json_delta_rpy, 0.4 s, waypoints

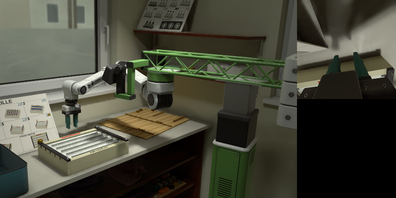R 786 199 95, 0 1 -100, -24 -97 -1, 36. Base. Camera -445 1355 678, 51 -82 -25, -84 -54 3

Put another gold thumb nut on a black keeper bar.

{"arm": {"position": {"x": 8.7, "y": -150.5, "z": -16.1}, "rotation": {"roll": -0.2, "pitch": 0.1, "yaw": 22.0}}, "base": {"forward": 0.2, "left": 0.0, "turn_left": 0.0}}
